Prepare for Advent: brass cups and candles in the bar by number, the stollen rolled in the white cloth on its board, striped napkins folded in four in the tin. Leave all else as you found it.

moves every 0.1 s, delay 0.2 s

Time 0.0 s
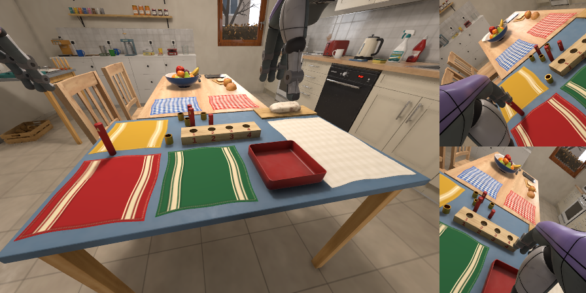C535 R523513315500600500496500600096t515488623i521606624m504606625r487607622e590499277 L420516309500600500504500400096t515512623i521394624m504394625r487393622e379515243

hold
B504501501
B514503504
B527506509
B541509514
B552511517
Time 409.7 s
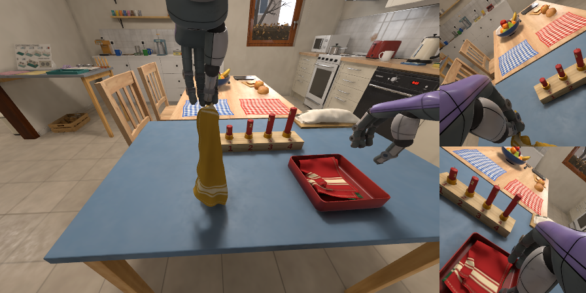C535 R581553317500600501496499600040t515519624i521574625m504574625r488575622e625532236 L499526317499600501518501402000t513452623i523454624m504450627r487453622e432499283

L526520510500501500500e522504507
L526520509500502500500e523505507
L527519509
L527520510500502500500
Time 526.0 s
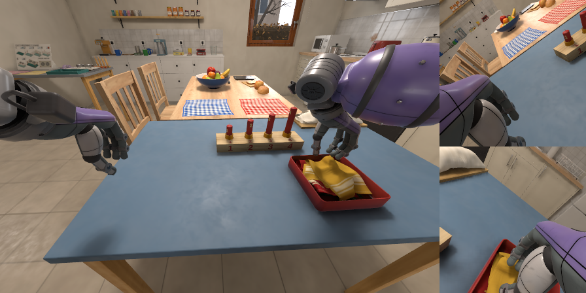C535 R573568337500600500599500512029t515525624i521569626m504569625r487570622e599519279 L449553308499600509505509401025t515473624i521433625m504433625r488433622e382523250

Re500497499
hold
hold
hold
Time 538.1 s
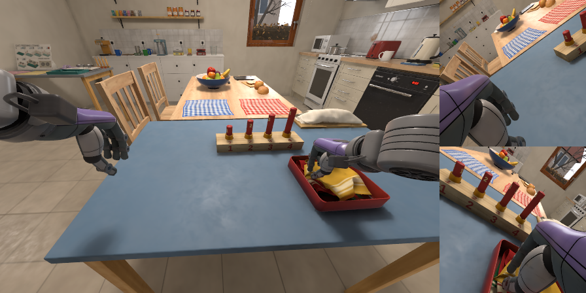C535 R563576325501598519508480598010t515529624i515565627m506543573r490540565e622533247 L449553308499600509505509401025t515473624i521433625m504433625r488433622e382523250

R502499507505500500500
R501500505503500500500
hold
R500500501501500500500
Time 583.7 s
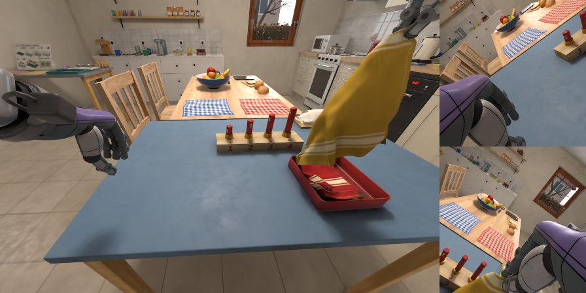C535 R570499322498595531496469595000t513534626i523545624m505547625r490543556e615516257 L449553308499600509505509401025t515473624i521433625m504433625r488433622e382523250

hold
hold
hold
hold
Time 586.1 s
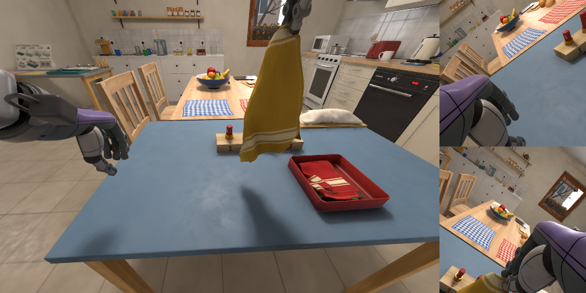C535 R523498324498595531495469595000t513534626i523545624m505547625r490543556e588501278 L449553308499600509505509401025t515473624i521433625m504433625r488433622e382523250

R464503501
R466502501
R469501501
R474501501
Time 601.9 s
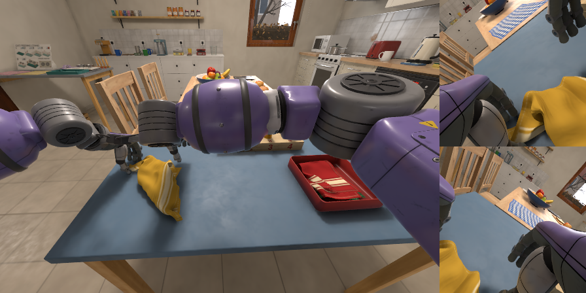C535 R469576346499597524495476597044t515517624i521576626m504576625r488577622e545526299 L431585342500600501496501400041t515482624i521425625m504425625r488425622e384535257

hold
hold
hold
R499504500 Lt500495500i500504500m500505500r500505500
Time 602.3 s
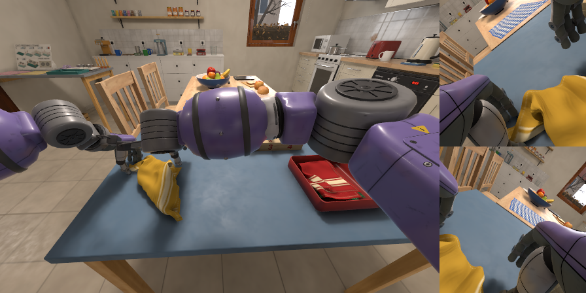C535 R469578346498597524495476597044t515517624i521576626m504576625r488577622e545527299 L431585342500600501496501400041t515482624i521425625m504425625r488425622e384536257

R499508501
R498510501 Lt500495500i500504500m500505500r500505500
R498509501 Lt500496500i500504500m500505500r500505500
R499507500 Li500504500m500505500r500505500
R500506500 Lt500497500i500504500m500505500r500505500
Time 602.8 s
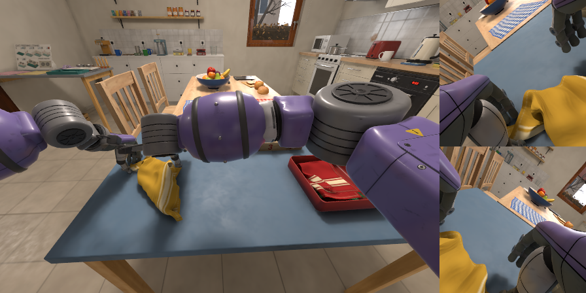C535 R468581347499597524495476597044t515517624i521576626m504576625r488577622e544529300 L431585342500600501496501400032t515477624i521429625m504430625r488430622e384536257

R500504500 Lt500496500i500504500m500505500r500505500
R500503500 Lt500496500i500504500m500505500r500505500
R500502500 Lt500496500i500504500m500505500r500505500
Lt500496500i500504500m500505500r500505500
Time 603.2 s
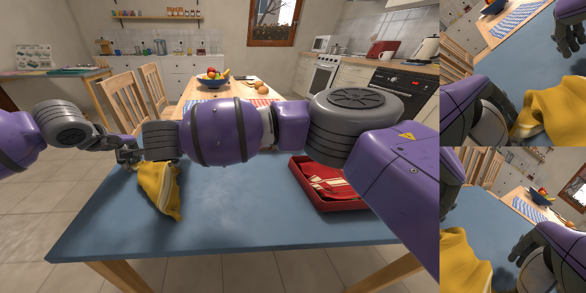C535 R468583347498597524495476597044t515517624i521576626m504576625r488577622e544530300 L431585342500600501496501400022t515473624i521435625m504437625r488437622e384536257

R500502501 Lt500496500i500504500m500505500r500505500
Lt500495500i500504500m500506500r500505500
Lt500494500i500505500m500506499r500505500
R500502500 Lt500494500i500505500m500506499r500505500
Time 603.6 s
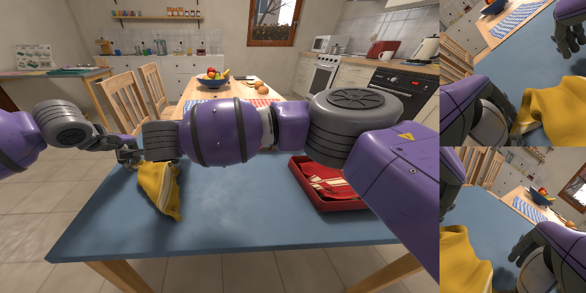C535 R468584347498597524495476597044t515518624i521576626m504576625r488577622e544530300 L431585342500600501496501400014t515470625i521439625m504442626r488443622e384536257

Lt500495500i500505500m500506500r500505500
Rt501499500 Lt500494500i500505500m500505500r500505500
Lt500494500i500506500m500505500r500505500
Lt500493499i500506499
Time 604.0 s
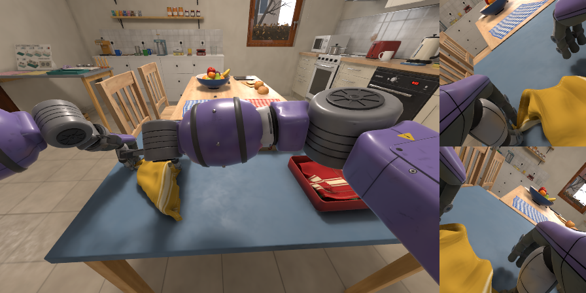C535 R468584347498597524495476597043t515518624i521576626m504576625r488577622e544530300 L431585342500600501496501400002t515464625i521445626m504449626r488449622e384536257

Rt501499501 L500501500t500492499i500507498
Lt501492499
R501502501 Lt501492498m500502499
R503502501 L500501500t502486495i499509497m500504498
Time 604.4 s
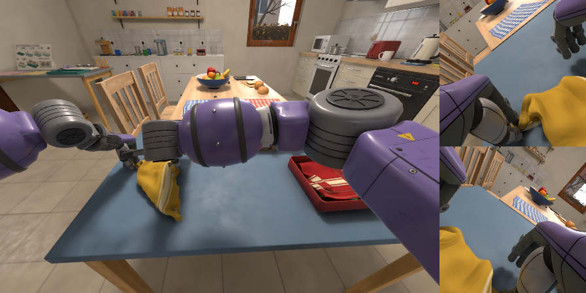C535 R468584347498597524495476597043t515518624i521576626m504576625r488577622e544530300 L431585342500600501496501400000t514461626i521448626m504452626r488453622e384536257

R506503502t501499500 Lt503479492i498513495m501506497
R508503503 Lt503479492
R510503503 Lt503480492
R512502503t499498500
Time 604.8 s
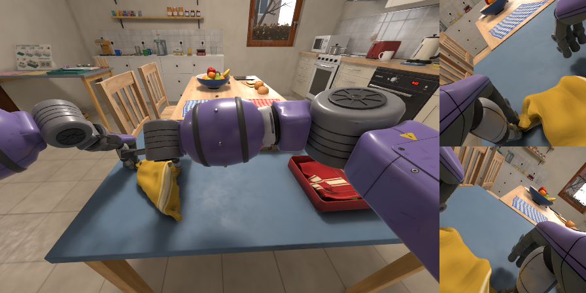C535 R469584347498597524495476597043t517518625i521576626m504576625r488577622e546530300 L431585342500600501496501400000t513460625i521448626m504453625r488453622e384536257

R513502503t498497500
R513502504
R512502504
R511502503t497498500
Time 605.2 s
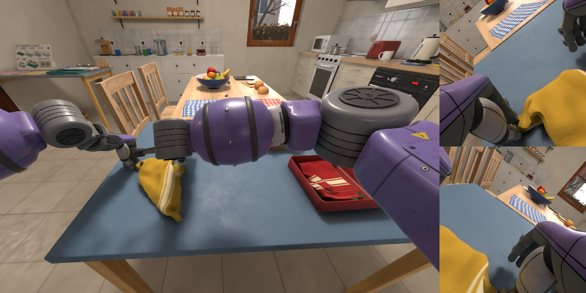C535 R474584348498597524496476597043t517518624i521576626m504576625r488577622e550530300 L432585342500600501496501400000t513460625i520448626m505453626r488453622e384536257

R510502503t497498500
R507502502
R504502501
Rt498498500
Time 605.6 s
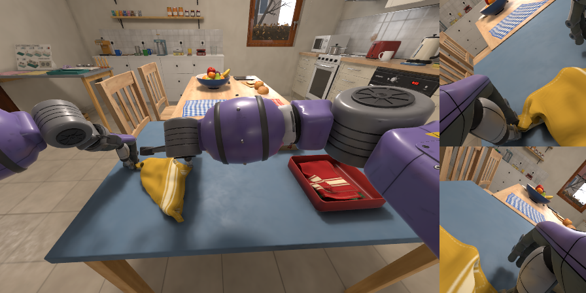C535 R477584349498597524496476597044t515517624i521576626m504576625r488577622e553530300 L432585342500600501496501400000t513460625i520448626m505453626r488453622e384536257

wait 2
R501502501
R501501501t500503500i500495500m500496500r500495500
R501498500t500504500m500495500
R501495499499501500500t500505500i500495500m500495500r500495500
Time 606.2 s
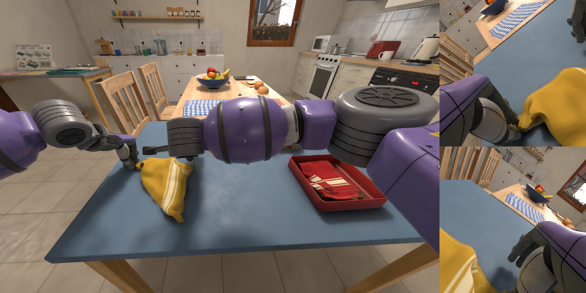C535 R478584350498597524496476597043t515517624i521575626m504575625r488576622e554530300 L431585342500600501496501400000t513460625i520448626m505453626r488453622e384536257

R500493497497502500500t500501500i500499500m500501500r500497500
R499494494495504500500t500504500i500497500m500499500r500494500
R498497490493506500500t501500500i500499500r500499500
R498499488491508500500t500503500i500498500m500499500r500498500
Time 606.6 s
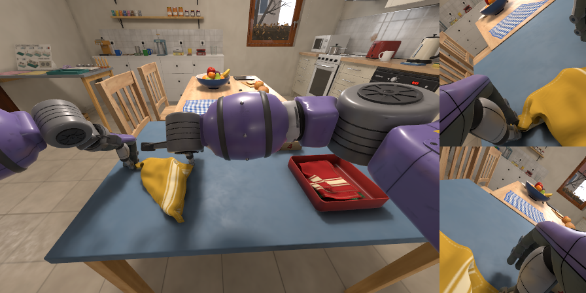C535 R478582348499598520498480598035t515521624i521571626m504572625r488570622e553528299 L431585342500600501496501400000t513460625i520448626m505453626r488453622e384535257

R498502487490508500500t500501500i500501500m500499500r500503500
R498504487490507500500r500502500
R498505489492506501500i500501500
R498506491494505501500
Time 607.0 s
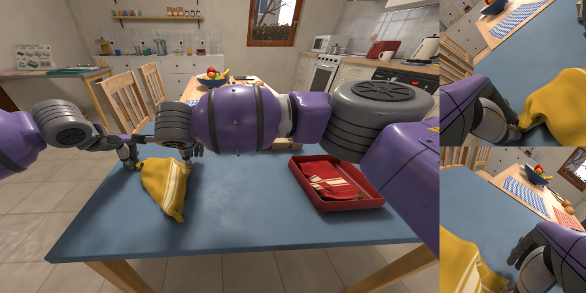C535 R477582342500600508509492599032t515523624i521570626m504570625r488570622e550528300 L431585342500600501496501400000t513460625i520448626m505453626r488453622e384536257

R499506494496504500500
R500506497
R500505500499501500500
R500505500
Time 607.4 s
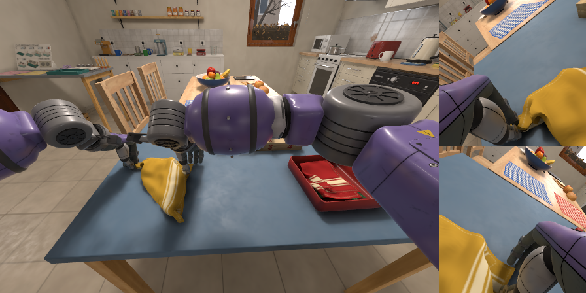C535 R477584339500600501515499599032t515523624i521570626m504570625r488571622e548529300 L431585342500600501496501400000t513460625i520448626m505453626r488453622e384536257

R500504500
R500503500
hold
Rt500499500
hold
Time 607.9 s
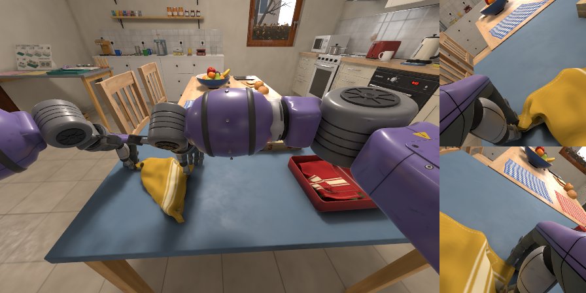C535 R477585339499600501515499599032t515524624i521570626m504570625r488571622e548530300 L431585342500600501496501400000t513460625i520448626m505453626r488453622e384536257

hold
Rt500504500i500495500m500496500r500495500
Rt500509500i500494500m500495500
Ri500494500m500495500r500495500
Rt500504500i500494500m500495500r500494500
Rt500503500m500495500
Rt501504499i500496499m500499500r500494500
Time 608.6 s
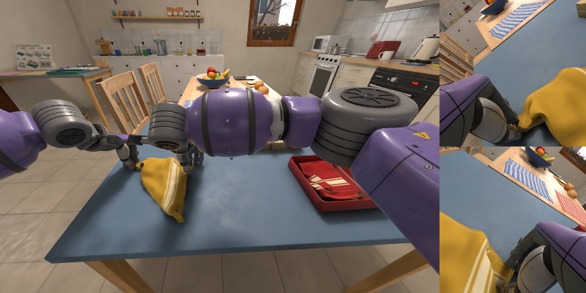C535 R477585339499600501515500599020t515530624i521564626m504565625r488565622e548530300 L431585342500600501496501400000t513460625i520448626m505453626r488453622e384536257

Rt501512497i499493498m500498499r500495500
Rt502518494i499490496m500496498r500496500
hold
Rt501508497i500495498r500498500
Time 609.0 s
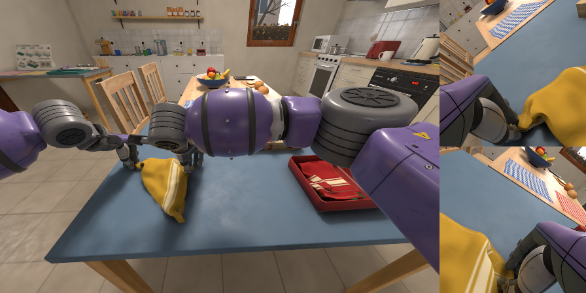C535 R477586339500600501515499599008t515537623i521558624m504562625r488558622e548530300 L431585342500600501496501400000t513460625i520448626m505453626r488453622e384536257

Rt501505499i500496499
hold
Rt500502500r500499500
Rt500504499i500495499m500499501r500499500
Rt501505498i500494498m500498500
R500500500t501506498r500499500
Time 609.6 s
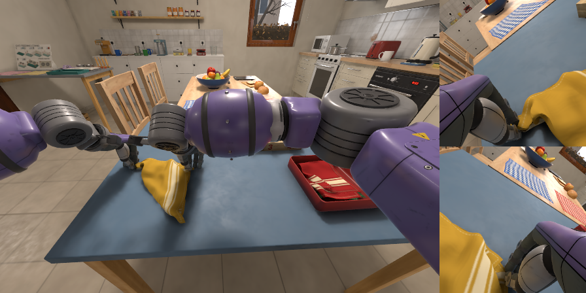C535 R477586339500600501515499599000t516543621i521556624m504557624r488555622e548530300 L431585342500600501496501400000t513460625i520448626m505453626r488453622e384536257

Ri500493498m500498500r500498500
R500499500m500499500
Rt501506498i499493498m500499500
Rt501507498m500499500r500499500
Rt501506498i499493498
Rm500499500r500499500
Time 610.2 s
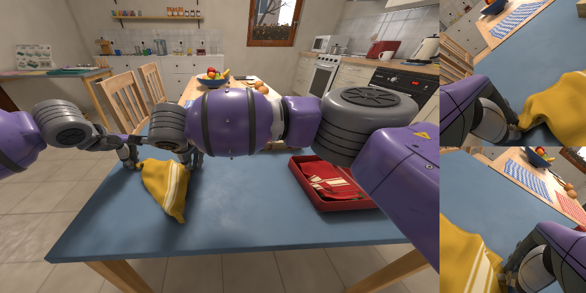C535 R477585339500600501515499599000t515546621i521554625m504555624r488553622e548530300 L431585342500600501496501400000t513460625i520448626m505453626r488453622e384536257

Rt501506498
Ri500493497m500498499r500499500
hold
Rr500499500
Rm500499500
L500500500
R500497500 L500498500
R500494500 L500494500
R500491500 L500491500
R500489501t502506498 L500488500
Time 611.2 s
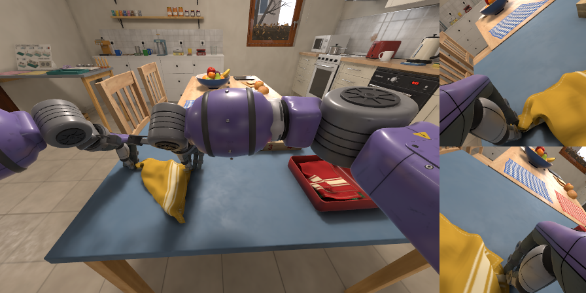C535 R477585339500600501515499599000t515546621i522554624m504554624r488551622e548529300 L431585342500600501496501400000t513460625i520448626m505453626r488453622e384535257

R500486501 L500486500
R500484500t500495503i499499501m500499501r500496500 L500484500
R500483500t500496503i499498501m500498501 L500483500
R500484500t500498502i500496500m500497501 L500484500
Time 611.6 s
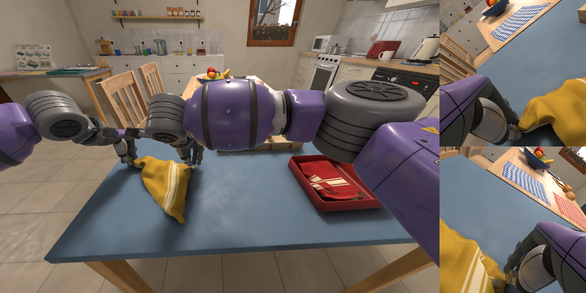C535 R477580339500600501515499599000t515546621i522554625m504554624r488551622e548527299 L432580342500600501496501400000t513460625i520448626m505453626r488453622e384534257

R500486500t501501500i500497499m500500501r500502499 L500486501
R500491500t502508497i500493498m500498499 L500491500
R500496500t501507498i499495498r500503500
Rt501503499i499497499m500499499 L500499500
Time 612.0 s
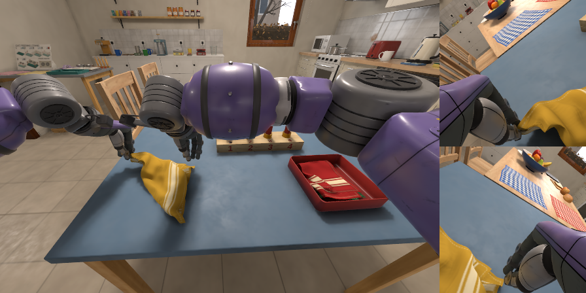C535 R477574339500600501515499599000t514542624i521552626m504552625r488549621e548524299 L431573342500600501496501400000t513460625i520448626m505453626r488453622e385532257

R500500500 L500500500
R500501500500499500500t501500500i500499500m500502501r500502500
R499502500500497500500t501492501i500507501m500508501r500509500 L501501500
R499504500500496500500t501485501i500509499m500511500r500516501 L501502500500499500500
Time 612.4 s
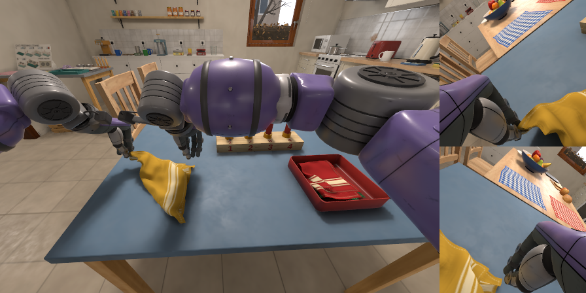C535 R477573339500600501514499599000t514543624i521553626m504552625r488551622e548524299 L432573342500600501496501400000t513460625i520448626m505453626r488453622e385532257

R499506500500495500500t501484501i500515500m500512500r500512500 L501503500
R498508500500493500500t500489500i500512499m500510500r500509500 L501504500500499500500
R498509499500492500500r500505500 L502504500500498500500
R498510499500492500500 L503505500
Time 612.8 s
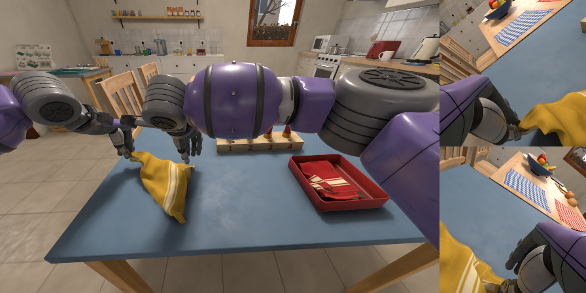C535 R476575339500600501507499600024t515527625i521566626m504566625r488566622e550525299 L432574342500600501497501400000t513460625i520448626m505453626r488453622e385532257

R498510499500493500500r500502500 L503505500500498500500
R499510500500495500500 L502505500
R499510500500497500500 L502504500500498500500
R499510500500498500500 L502504500
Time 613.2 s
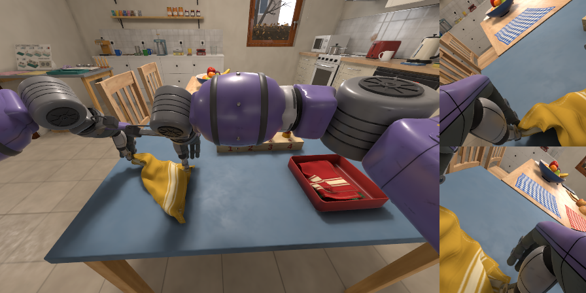C535 R476579339500600501497499600028t515525624i521569625m504568625r487569622e551527299 L433576342500600501500501400000t513460625i520448626m505453626r488453622e385533258

R500509499 L503505500500498500500
R500508500 L502505500500498500500
R500507500 L502504500
R500507500 L501503500500499500500
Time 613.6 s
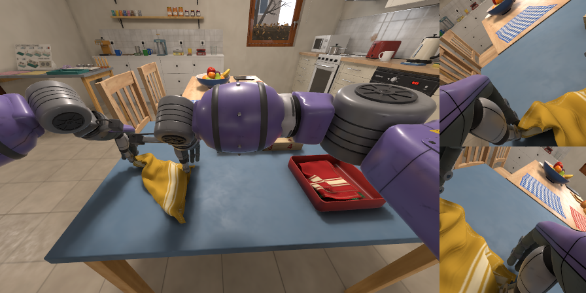C535 R476583339500600501495499600029t515525624i521569625m504568625r487570622e552529300 L434578342500600501503501400000t513460625i520448626m505453626r488453622e386534259

R500506500 L501503500500499500500
R500504500 L501503500500499500500
R500503500 L501502500500499500500
hold
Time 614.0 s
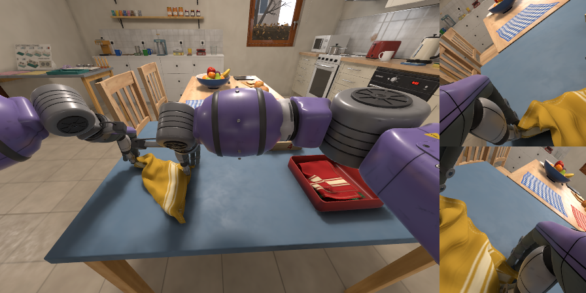C535 R475585339500600501495499600029t515525624i521569625m504568625r487570622e551530300 L434579342500600501504501400000t513460625i520448626m505453626r488453622e386534259

hold
Rt500504500i500498500m500497500r500496500
Rt500505500i500493500m500495500r500494500
Ri500492500m500495500
Rt500505500i500496500m500495500r500495500
